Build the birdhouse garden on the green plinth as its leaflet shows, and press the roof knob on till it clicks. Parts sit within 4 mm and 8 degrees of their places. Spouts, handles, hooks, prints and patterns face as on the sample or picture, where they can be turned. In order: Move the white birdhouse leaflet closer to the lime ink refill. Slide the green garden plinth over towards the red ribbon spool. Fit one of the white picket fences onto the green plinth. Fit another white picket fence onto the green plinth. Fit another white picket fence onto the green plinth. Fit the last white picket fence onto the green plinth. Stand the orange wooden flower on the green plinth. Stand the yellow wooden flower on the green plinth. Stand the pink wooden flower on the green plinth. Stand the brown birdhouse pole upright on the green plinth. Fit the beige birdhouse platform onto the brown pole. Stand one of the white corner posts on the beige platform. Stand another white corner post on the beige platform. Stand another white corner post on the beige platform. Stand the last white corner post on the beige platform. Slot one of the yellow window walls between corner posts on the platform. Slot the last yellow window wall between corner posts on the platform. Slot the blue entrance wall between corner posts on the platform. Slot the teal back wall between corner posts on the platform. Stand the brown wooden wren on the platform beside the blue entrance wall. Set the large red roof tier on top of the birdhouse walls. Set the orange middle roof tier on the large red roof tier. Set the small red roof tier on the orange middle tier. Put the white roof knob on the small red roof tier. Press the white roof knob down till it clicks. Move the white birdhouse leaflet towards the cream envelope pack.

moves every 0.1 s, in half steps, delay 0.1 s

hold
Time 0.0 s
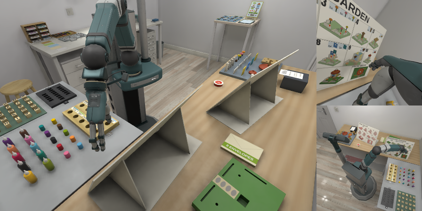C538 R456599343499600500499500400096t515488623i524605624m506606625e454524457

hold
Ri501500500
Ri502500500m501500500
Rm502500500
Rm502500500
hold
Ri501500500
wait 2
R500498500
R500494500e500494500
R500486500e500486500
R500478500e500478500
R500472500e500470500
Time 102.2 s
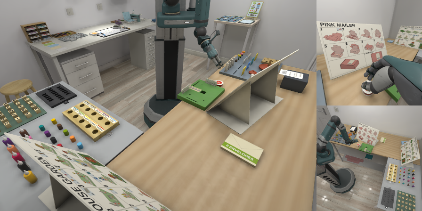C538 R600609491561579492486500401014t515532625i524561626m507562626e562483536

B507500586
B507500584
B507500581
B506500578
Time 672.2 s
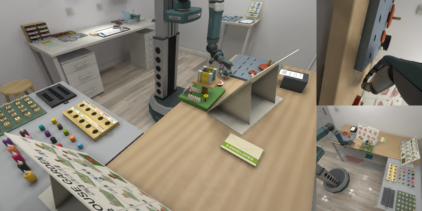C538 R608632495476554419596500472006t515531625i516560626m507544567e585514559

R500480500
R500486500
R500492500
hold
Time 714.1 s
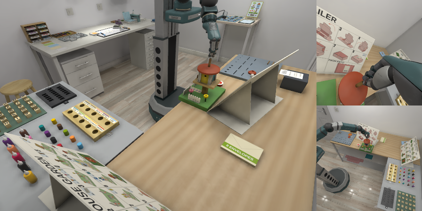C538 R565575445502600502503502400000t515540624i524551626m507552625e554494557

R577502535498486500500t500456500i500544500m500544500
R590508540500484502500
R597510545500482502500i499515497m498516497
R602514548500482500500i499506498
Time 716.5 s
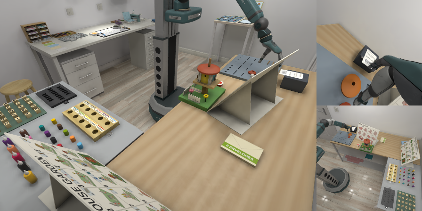C538 R672613496499600497568499426091t515494625i524600625m506600626e603511571

R505508503
hold
R500502500
hold
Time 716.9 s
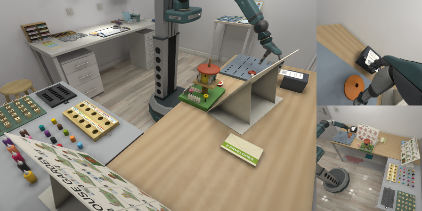C538 R673615497499600497568498427091t515494625i524600625m506600626e604512571

hold
hold
R502514498
R505528493
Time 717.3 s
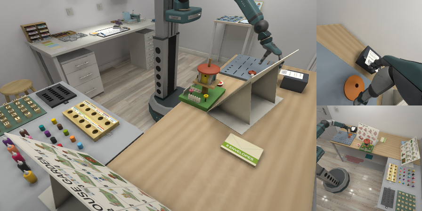C538 R673615496499600497568498427091t515494625i524600625m506600626e604513571

R503542493
R502546498
R500548500
R500556500m501503500
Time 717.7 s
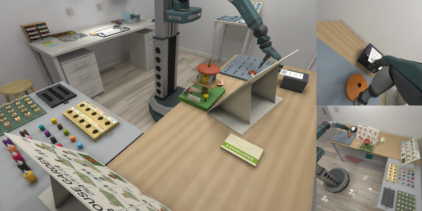C538 R674623496500600496568498427091t515494625i524600625m506598626e605522570

R502542498
R502526500m501504499
R504520499m500504499
Rm500504499
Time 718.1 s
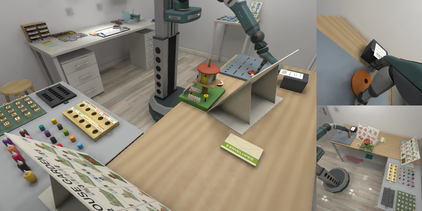C538 R674631495500600496568497427092t515493624i524600625m507600625e605527570

Rt501502500m500501500
hold
Rt501502500m500499500
Rm500498500
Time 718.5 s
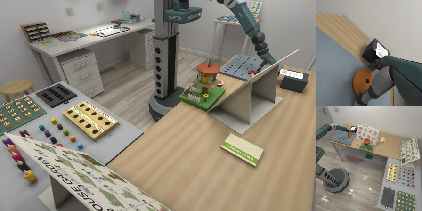C538 R674631495499600497568498427094t515492624i524600625m507602625e605528570

Rt501508500i500494500m500494500
R498502502
R497502505i500495500m500494500
Rt500508501i500495500m500494500
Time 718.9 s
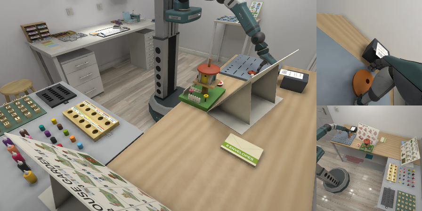C538 R674631496499600497568499427084t515496624i524595625m507597625e605527570

Rt500508500i500494500m500494500
R500504500i500494500m500495500
Rt501508500i500494500m500495500
Rt501508500i500499500m500495500
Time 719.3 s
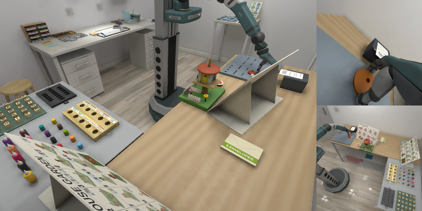C538 R673631496499600497568499427074t514501624i524589625m506590625e605527570

Rt501502500m500495500
Rt501506501i500498500m500499500
Rt501510501i500495500m500497500
R500504498t501513501i500493501m500496500
R500498498i500494501
R500490498
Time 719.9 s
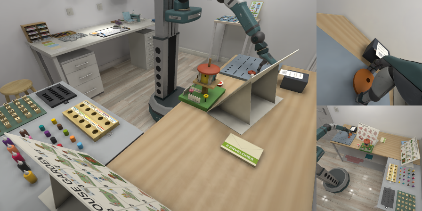C538 R673631496499600497568499427071t515502624i524588626m506588625e605526570

R500478498
R500468500i499494500
R500470500
R500476500
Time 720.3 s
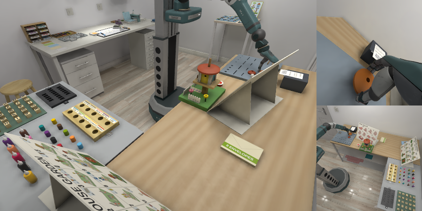C538 R673626496499600497568498427071t515503624i524589626m506589625e605522570

R500484500
R500490500
hold
hold
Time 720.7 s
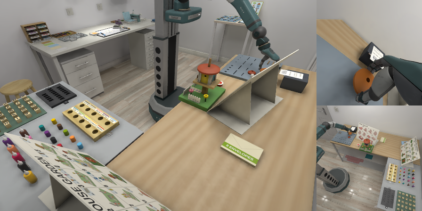C538 R673624496499600497568498427071t515503624i524589626m506589625e605520570

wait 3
R500482500
R498464498
R486450493500502500500
R470450486500504500500
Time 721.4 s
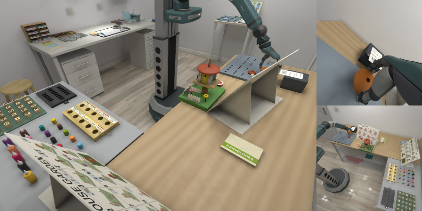C538 R673619496499600497568498427071t515503624i524589626m506589625e604514570

R449450474500508500500
R429452466500512500500
R416452461502516500500
R411454458502516500500
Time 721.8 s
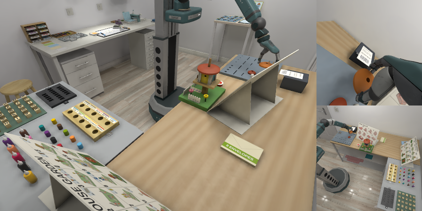C538 R661608490499600497563498422071t515503624i524589626m506589625e597503569

R409456456502516502500
R407456457500516502500
R407454458500516500500
R407454457500516500500
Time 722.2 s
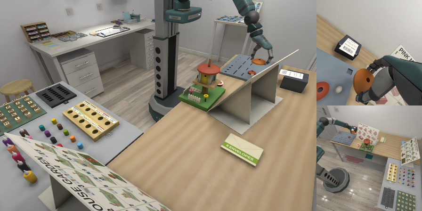C538 R642599481499600497553498415071t515503624i524589626m506589625e587494567

R406456455502518500500
R406458455502518500500
R404460455500516500500t499511500
R405460457500516500500
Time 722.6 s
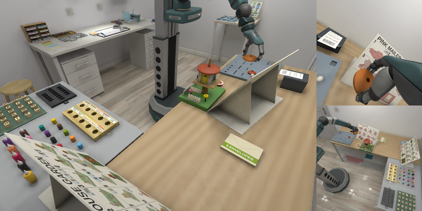C538 R623590472499600498541499409071t515503624i524589626m506589625e578489566

R405460457500516500500
R403462455500516500500
R403466455502516500500
R403468455502518500500
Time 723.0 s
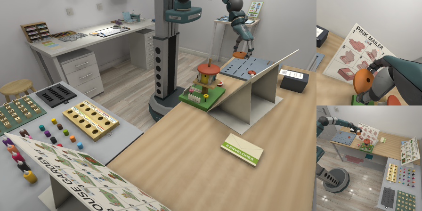C538 R603582463499600498530499405071t514503624i524589626m506589625e569486564

R403470455500518500500
R401472456500516500500t502511501
R401478456500516500500
R401482456500516500500
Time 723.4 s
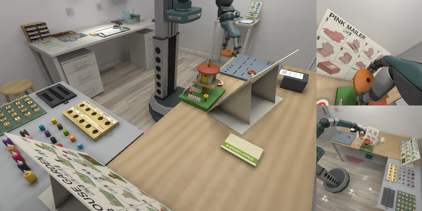C538 R583575454499600499518499402071t514503624i524589626m506589625e560488561

R410490462500514500500
R423494467500512500500
R448504478500508500500
R469510488
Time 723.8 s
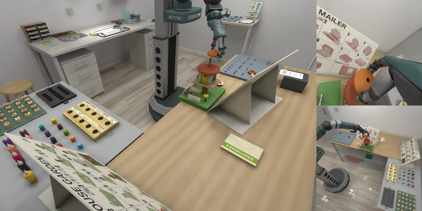C538 R566574446499600500508500400071t515503625i524589626m506589625e554493558

R485510495498502500500
R491504498
R496502499
hold
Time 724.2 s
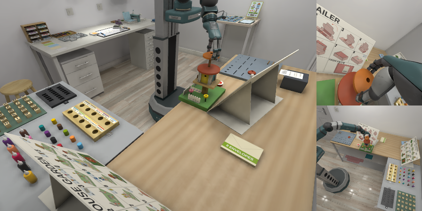C538 R563575445499600499506499400071t515503625i524589626m506589625e553494557

hold
hold
hold
R500504500502500500500
R502508502
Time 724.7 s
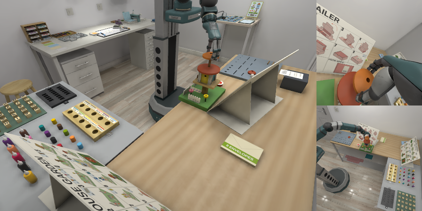C538 R563576445499600500506500400071t515503625i524589626m506589625e553494557

R502510502
R500508500
R500508500t500511500
R500508500
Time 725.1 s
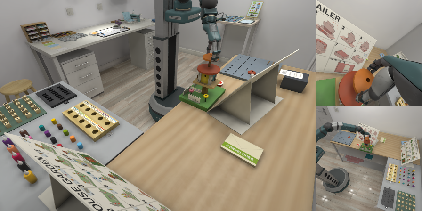C538 R563578445499600500506500400071t515503625i524589626m506589625e553495557

R500512500
R500516500
R500522500
R500528502
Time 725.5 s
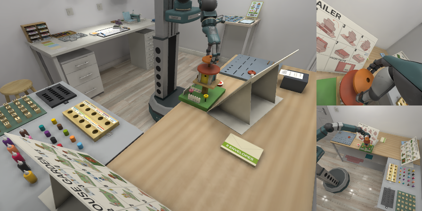C538 R563581445499600500506500400071t515503625i524589626m506589625e553497556

R500532502
R500532502
R500526500
R500518500
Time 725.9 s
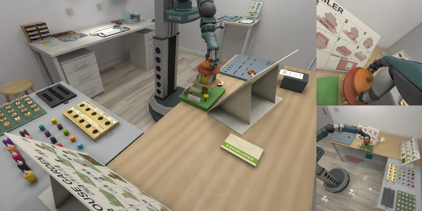C538 R563588445499600500506500400071t515503625i524589626m506589625e553500555

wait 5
Rt500506500i499497500m500498500
Rt500499500i500499500m500499500
Rt500498500i500502500m500502500
Rt500496500i500504500m500505500
Rt500491500i500508500m500512500
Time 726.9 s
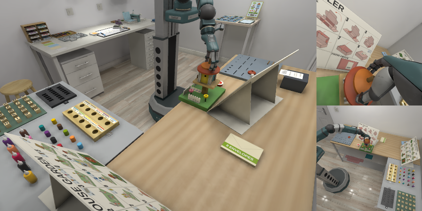C538 R563589445499600500506500400074t514500624i524590626m506590625e553500554

Rt501492500i500510500
Rt501496500i500507500m500506500
hold
hold
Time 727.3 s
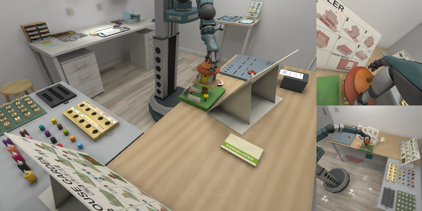C538 R563589445499600500506500400092t515493624i524600626m507600625e553500554

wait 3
R502482502t500511500i500489500m500488500
R507464505500498502500
R526462515500494502500t500510500i500490500m500489500
R547474529500492500500t500502500i500498500
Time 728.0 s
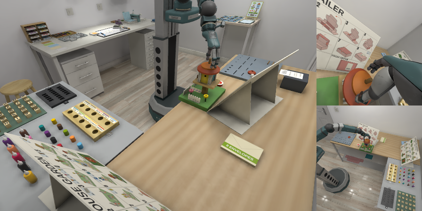C538 R565583446499600500508500400070t515504625i524589626m506589625e554496556

R570492542500488500500i500502500m500500499
R583508552500486500500t500503500i500500499m500499500
R588522557500484500500t500502500i500498500
R588528557500484500500t500502499
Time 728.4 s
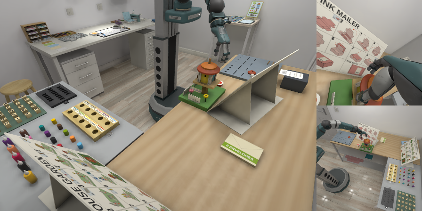C538 R581584457499600499518499402067t515506625i524589625m506587625e561489561

R588532557500484500500i500499500m500498500
R587534555500484500500t500505500i500497500m500496500
R588538557500484500500t500502500i500500499m500499500
R588538557500484500500t499500500i500499500m500501500
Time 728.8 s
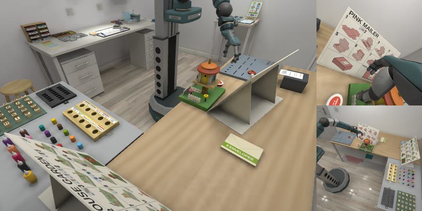C538 R599591468498600499529499404062t515509624i524586625m506584625e569486564

R588538557500484500500t500498500i500501500
R587538555500484500500
R587540555500482500500m500501500
R585540555498482500500
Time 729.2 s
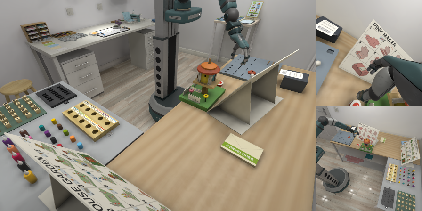C538 R617600480498600498541499409065t515507624i524587625m506586625e577488566

R585544553498484500500
R585544553500484498500
R583548554500484500500
R583548554500482500500
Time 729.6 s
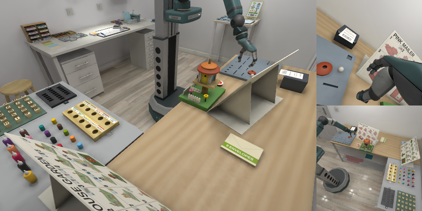C538 R634609491499600497552498415065t515507624i524587625m506586625e587493568

R581550554500484500500
R579548553498484498500
R569546547498486498500
R557540539500488500500
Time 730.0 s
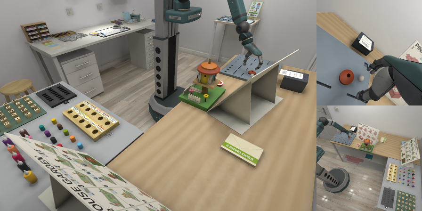C538 R650619501499600496562497421065t515507624i524587625m506587625e596500570

R538532527500492500500
R522524516
R510514508
R505508505
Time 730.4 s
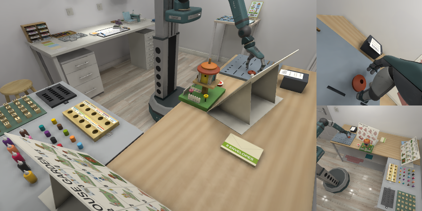C538 R655625505500600496565497424065t515507624i524587625m506587625e599504570

R503504503500500500500
hold
hold
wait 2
R500514500
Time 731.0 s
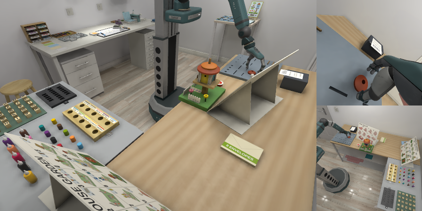C538 R656625506500600496565497424065t515507624i524587625m506587625e600505570

R500526500
R500530500
R500524500
R500514500
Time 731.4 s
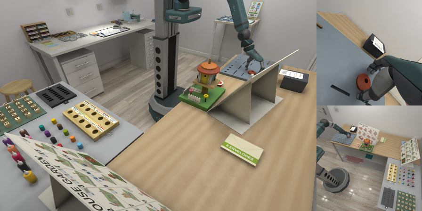C538 R656630506500600497565498424065t515507624i524587625m506587625e601509569

hold
Rt500501500
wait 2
Rt500506500i500495500m500495500
hold
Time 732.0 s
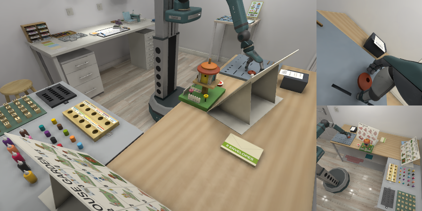C538 R656631506499600497565498424065t515506624i524587625m506586625e601509569

Rm500495500
Ri500495500m500495500
Rt500506500i500495500m500495500
Rt500501500i500495500m500495500
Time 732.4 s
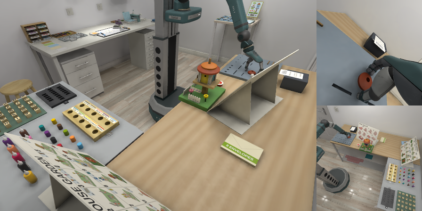C538 R656631506499600497565498424058t515507624i524580625m506580625e601509569

Ri500495500m500495500
Ri500495500m500495500
Ri500495500m500495500
Ri500495500m500495500
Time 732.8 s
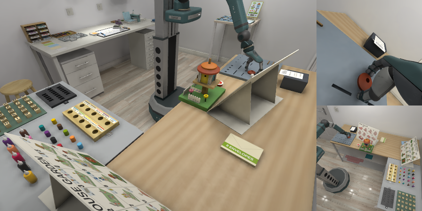C538 R656631506499600497565498424052t515507624i524574626m506574625e601509569

Ri500495500m500495500
Ri500495500m500495500
Ri500494500m500495500
Ri500494500m500494500
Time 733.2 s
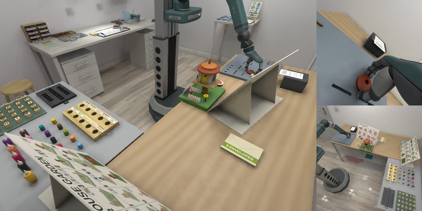C538 R656631506499600497565498424046t515507624i524568626m506568626e601510569

Rt500505500i500499499m500499499
Rt500510500i499498499m500499499
Rt501513500i499497499m500498498
Rt501513500m500496499
